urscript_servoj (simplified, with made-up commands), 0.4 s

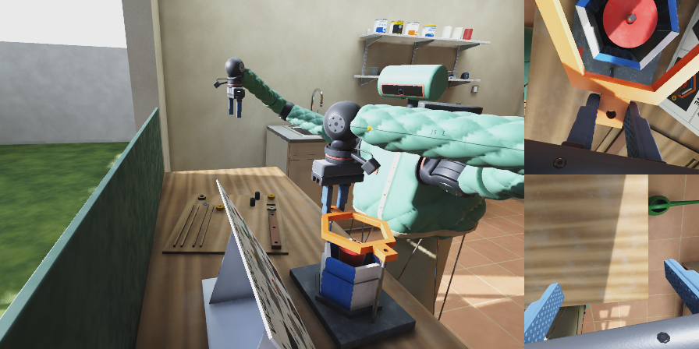R joints 132 80 -101 110 -72 116 -147, 569 -558 1174, 0 0 -100, 0 -100 0, 110. L joints 127 62 -110 126 111 -91 148, 588 282 1050, 0 0 -100, 100 -6 0, 28. Torso joints 531. Camera 991 786 1344, -37 -87 -32, -92 38 3
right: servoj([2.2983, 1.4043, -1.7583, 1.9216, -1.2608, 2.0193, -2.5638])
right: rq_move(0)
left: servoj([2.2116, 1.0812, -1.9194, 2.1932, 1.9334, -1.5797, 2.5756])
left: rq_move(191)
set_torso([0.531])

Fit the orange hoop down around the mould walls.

right: servoj([2.2990, 1.4031, -1.7578, 1.9206, -1.2601, 2.0202, -2.5635])
left: servoj([2.2008, 1.0827, -1.9489, 2.2069, 1.9053, -1.5503, 2.5795])
left: rq_move(255)
set_torso([0.530])
